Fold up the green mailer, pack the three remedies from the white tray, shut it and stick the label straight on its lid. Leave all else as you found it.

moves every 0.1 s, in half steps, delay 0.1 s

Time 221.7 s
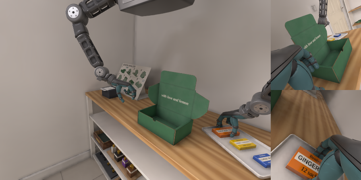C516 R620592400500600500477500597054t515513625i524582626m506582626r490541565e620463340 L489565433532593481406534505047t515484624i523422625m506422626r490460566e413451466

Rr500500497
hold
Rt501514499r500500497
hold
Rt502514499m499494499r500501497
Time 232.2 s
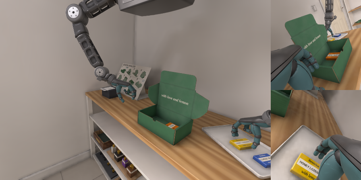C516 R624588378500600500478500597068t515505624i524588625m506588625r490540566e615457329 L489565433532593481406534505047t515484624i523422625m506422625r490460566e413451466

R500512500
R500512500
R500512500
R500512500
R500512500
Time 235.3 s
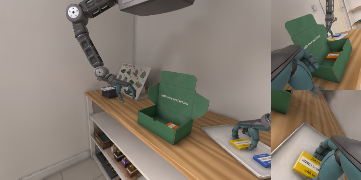C516 R624592378500600500478500597049t515514624i523578625m506578625r490540565e614460331 L489565433532593481406534505047t515484624i523422625m506422626r490460566e413451466

Rt501514498i500492499m500493498r500500497
Rr500500497
Rm500493499
Ri499492499r500500497
hold
Rr500501497
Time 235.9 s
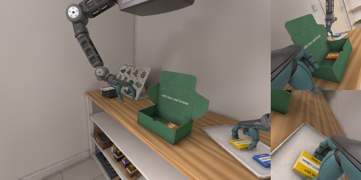C516 R624592378500600500478500597047t515515624i524577625m506578625r490540560e614460331 L489565433532593481406534505047t515484624i523422625m506422626r490460566e413451466

hold
hold
R500496500r500501499
R500480500
R497456497
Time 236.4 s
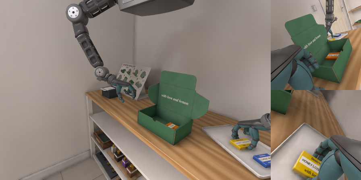C516 R624591378500600500478500597047t515515624i524577625m506578625r490542557e614460330 L489565433532593481406534505047t515484624i523422625m506422626r490460566e413451466

R488430495r500501499
R472412489
R455406484
R439414478500502500500
R419438473e493438466
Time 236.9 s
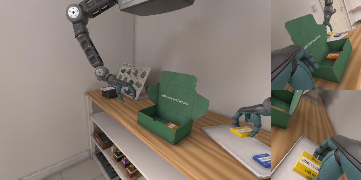C516 R618572376500600500478500597047t515515624i524577625m506578625r490543556e617444322 L489565433532593480406534505047t515484624i523422625m506422626r490460566e413451466

R402464468e484460472
R395486464500502500500e470486473
R392498462e454498467
R390502460500502500500
R391502466
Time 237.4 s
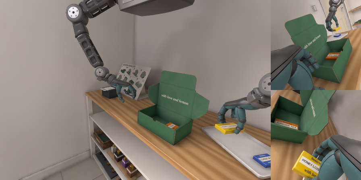C516 R593566368500600500479500598047t515515624i524577625m506578625r490543555e612435314 L489565433532593480406534505047t515484624i523422625m506422626r490460566e413451466

R390502482501496499500
R393502506503488494500
R404502540504478493500
R417502568504472490500
R428502589505468488500
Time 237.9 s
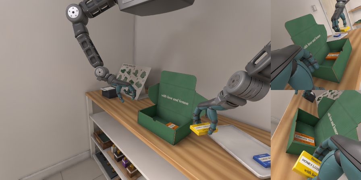C516 R568567369504600502470499595047t515515624i524577625m506578625r490543555e592439305 L489565432532593480406534505047t515484624i523422625m506422626r490460566e413451466

R433502593506466487500
R437502594508464488500
R438502595508464488500
R437502594507466490500
R444500584507470490500
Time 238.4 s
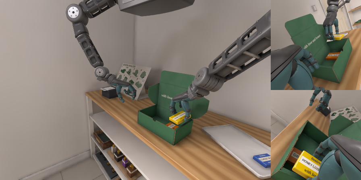C516 R552567392514599510443499582047t515515624i524577625m506578625r490543555e580453309 L489565433532593481406534505047t515484624i523422625m506422626r490460566e413451466

R466500550504482493500
R488500516
hold
hold
hold
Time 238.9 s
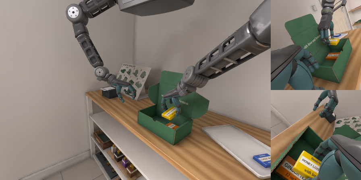C516 R546568401516598514435500576047t515515624i524577625m506578625r490543555e575461313 L489565433532593481406534505047t515484624i523422625m506422626r490460566e413451466

hold
hold
hold
R499500499
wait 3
R500530503497498503500
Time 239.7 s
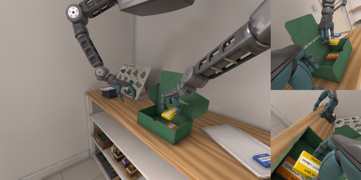C516 R546568401516598514435500576047t515515624i524577625m506578625r490543555e575461313 L489565433532593481406534505047t515484624i523422625m506422626r490460566e413451466

R499558507496498504500
R501572511495500506500
R497566506493500507500
R500556503493500507500
R504544504495500506500
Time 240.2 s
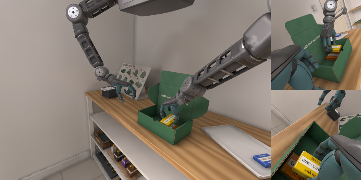C516 R545580402512599510434501575047t515515624i524577625m506578625r490543555e579469320 L489565433532593481406534505047t515484624i523422625m506422626r490460566e413451466

R501530501496500507500
R501522501
R501514501497500503500t502514498
R499510501
R500506500
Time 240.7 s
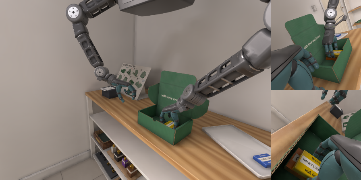C516 R546588403508599507434500575047t515515624i524577625m506578625r490543555e584474327 L489565433532593481406534505047t515484624i523422625m506422626r490460566e413451466

hold
hold
R500500500
hold
hold
hold
R500500500
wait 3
Rt500510499i500495499m500495499
R500502500t500503500i500498500m500499500
Rt500499500i500501500m500501500
R501502499t500497500i500503500m500503500
Rt500495500i500506500m500506500r500500501
Rt500493500i500508500m500508500r500498505
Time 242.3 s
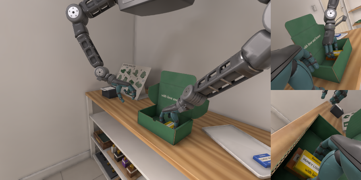C516 R546588403508599506434500575053t516512624i524580625m507580626r490543556e584474327 L489565433532593481406534505047t515484624i523422625m506422625r490460566e413451466

Rt500495500i500506500m500506500r500497506
Rt500498500r500498507
Rr500499505
Rr500500504
R497494500
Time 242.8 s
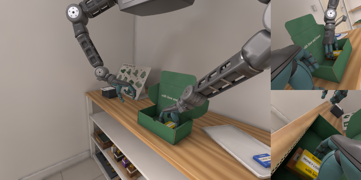C516 R546588403508599506434500575065t515507624i524587625m507587626r490540564e584474327 L489565433532593481406534505047t515484624i523422625m506422626r490460566e413451466

R497474500503500497500
R498452496507500493500
R504426487509500490500
R511414475508502491500m500499500
R529420453504512496500
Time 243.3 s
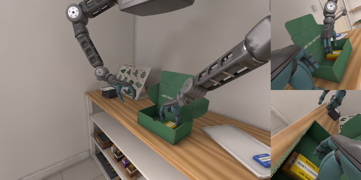C516 R546577401513599511434500575065t515507624i524587625m507587626r490540566e580469321 L489565433532593480406534505047t515484624i523422625m506422626r490460566e413451466

R545440433500522503500
R555466415496530507500i500499500
R562486410495536512500
R562498408494538513500
R565500407494538513500
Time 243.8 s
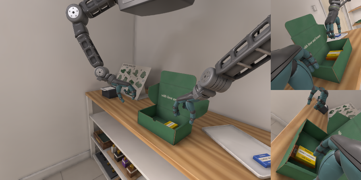C516 R558567383509599507453498588064t516507624i524586625m507586626r490540566e583450308 L489565433532593480406534505047t515484624i523422625m506422625r490460566e413451466

R569502409492536512500
R575504417493530510500
R587510433495520509500
R598514451
R609518469499498501500
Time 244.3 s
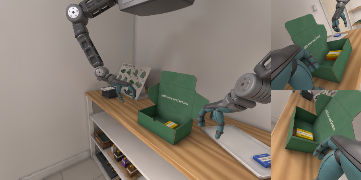C516 R577568363501600501476500597064t516507624i524586625m507586626r490540566e596438307 L489565433532593480406534505047t515484624i523422625m506422625r490460566e413451466

R611520479499490501500
R615520485500488500500
R614520487500488500500
R610520486500488500500
R610522489497488500500
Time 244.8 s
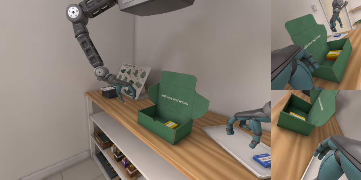C516 R604572358500600501468500595064t516507624i524586625m507586626r490540566e614437316 L489565433532593481406534505047t515484624i523422625m506422626r490460566e413451466

R601528489497488500500
R585536493500490500500
R554550494
R527556497500498500500
R507540501
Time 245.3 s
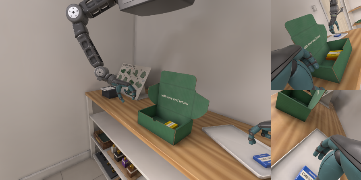C516 R625581355500600500461500592064t516507624i524586625m507586626r490540566e617446322 L489565433532593481406534505047t515484624i523422625m506422625r490460566e413451466

R501516501
hold
hold
R500500500
R507504498500510500500
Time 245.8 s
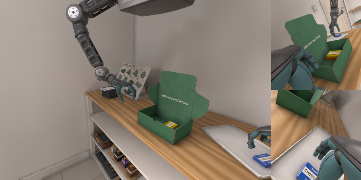C516 R625585356500600500461500592064t516507624i524586625m507586626r490540566e615451325 L489565433532593481406534505047t515484624i523422625m506422625r490460566e413451466

R514508499500520500500
R516512501500526500500
R514510502500524500500
R510508501500516500500
hold
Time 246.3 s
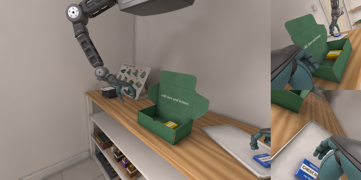C516 R628587355500600500476500597064t516507624i524586625m507586626r490540566e614454325 L489565433532593481406534505047t515484624i523422625m506422626r490460566e413451466

hold
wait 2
R500502500
R500506500
R499510501
R499512501
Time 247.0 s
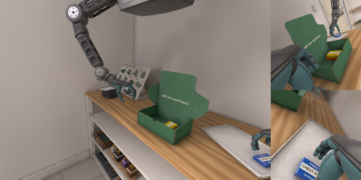C516 R629587355500600500478500597064t516507624i524586625m507586626r490540566e613455325 L489565433532593481406534505047t515484624i523422625m506422626r490460566e413451466

R500512500
R500512500
R500512500
R500512500
R501512499
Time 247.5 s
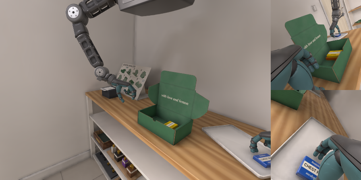C516 R628590356500600500478500597064t516507624i524586625m507586626r490540566e612458327 L489565433532593481406534505047t515484624i523422625m506422626r490460566e413451466

R500512500
R499512501
R500500500m500501500
Rt499500500
hold
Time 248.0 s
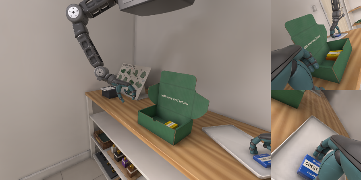C516 R629592356500600500478500597064t516507624i524586625m507585625r490540566e611460328 L489565433532593480406534505047t515484624i523422625m506422626r490460566e413451466

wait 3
R500498500
R500496500m499501500
hold
hold
Rm500499500
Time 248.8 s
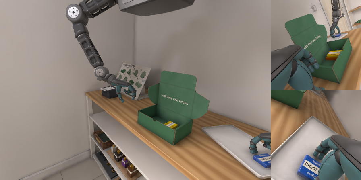C516 R629592356500600500478500597064t515507624i524586625m506587625r490540566e612459327 L489565433532593480406534505047t515484624i523422625m506422626r490460566e413451466

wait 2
Rt500505500i500495500m501495500
hold
Rt500505500i500495500m500495500
Rt500504500i500495500m500495500
Rt500504500i500495500m500495500
Rt500504500i500495500m500495500
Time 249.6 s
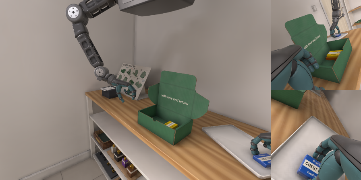C516 R629592356500600500478500597052t515512624i524580625m506580625r490540566e612459327 L489565433532593481406534505047t515484624i523422625m506422626r490460566e413451466

Rt500504500i500495500m500495500
Rt500499500i500495500m500495500
Rt500502500i499499500m500499500
Rt501509499i499498499m500499499r500500499
Rt501515498i499497499m500497499r500500497
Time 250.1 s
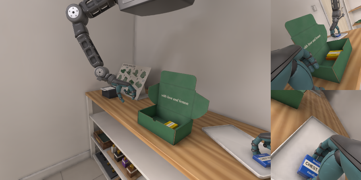C516 R629592356500600500478500597046t515514624i524574625m506574625r490540566e612459327 L489565433532593481406534505047t515484624i523422625m506422626r490460566e413451466

Rt501514498i500495499m500495498
Rt500513498i500492499m500493498r500500497
Rr500500497
hold
Rt501513498i499493499r500500497
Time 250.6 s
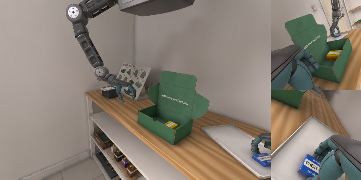C516 R629592356500600500478500597044t515516624i524575625m507575625r490540561e612459327 L489565433532593481406534505047t515484624i523422625m506422626r490460566e413451466

hold
Rr500501497
hold
hold
R500490500r500501499
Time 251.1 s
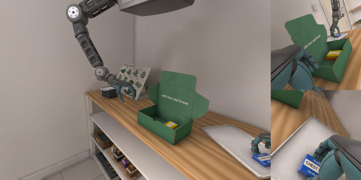C516 R629592356500600500478500597044t515516624i524575625m507575625r490541557e612459327 L489565433532593481406534505047t515484624i523422625m506422626r490460566e413451466

R499472499
R493446499
R480422501t502513498r500501499
R462408503
R445406504
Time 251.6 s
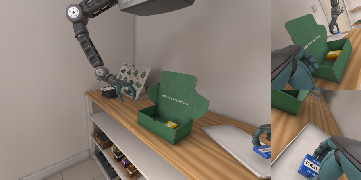C516 R626580356500600500478500597044t515516624i524575625m507575625r490543556e614449322 L489565433532593480406534505047t515484624i523422625m506422626r490460566e413451466

R425422508500502500500
R406448512
R390474514
R386490513501502501500
R384498512
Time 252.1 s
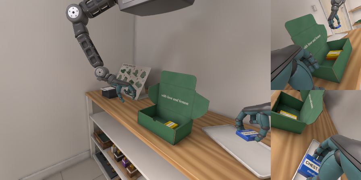C516 R605566358500600499479501598044t516516624i524575625m507575625r490543556e617431316 L489565433532593480406534505047t515484624i523422625m506422626r490460566e413451466

R384502512
R385502517
R388502526503496497500
R395502542503488494500
R405502560504480493500
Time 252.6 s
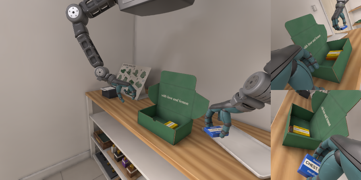C516 R576566363501600501478500598044t516516624i524575625m507575625r490543556e603436309 L489565433532593481406534505047t515484624i523422625m506422626r490460566e413451466

R419502578507472490500
R428502589506466487500
R434502594506464487500
R436502598506464487500e422560515
R437502597508462488500t500513498m499493499e428562524
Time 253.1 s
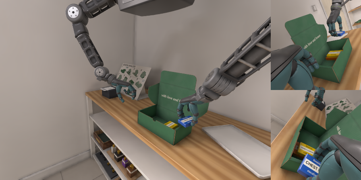C516 R557567383510599506453499588044t516516624i524575625m507575625r490543556e581447306 L489565433532593481406534505047t515484624i523422625m506422626r490460566e413451466

R434502597508462488500e434564532
R450500576507470490500e458550529
R474500541503484494500e481526518
Re497506506
R500500497500500500500
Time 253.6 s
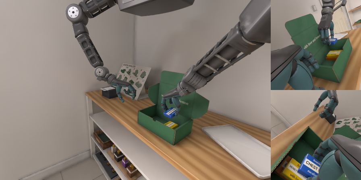C516 R546568401516598514434500575043t515516624i524575625m506575625r490543556e567460312 L489565433532593481406534505047t515484624i523422625m506422626r490460566e413451466

hold
hold
R500530503497500503500
R499560507496500504500
R499574510495500506500
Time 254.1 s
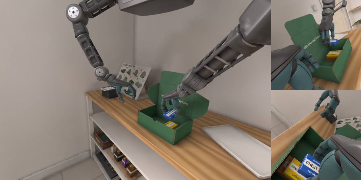C516 R546571401515598513434500575043t515516624i524575625m506575625r490543556e568461313 L489565432532593480406534505047t515484624i523422625m506422626r490460566e413451466

R498564509495500506500
R500544503495500506500
R500528503
R500516500497500503500
R500512500
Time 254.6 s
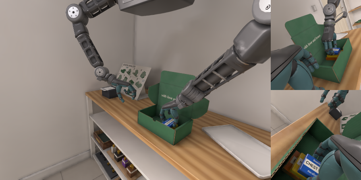C516 R545584402511599509434501575043t515516624i524575625m506575626r490543556e573470321 L489565433532593481406534505047t515484624i523422625m506422626r490460566e413451466

R500506500499500501500
hold
hold
Rt500510499i500495500m500495499 Lt500495500i500504501m500505500
Rt500503500i500498500m500498500
Rt500499500i500501500m500501500 Li501504500m500505500
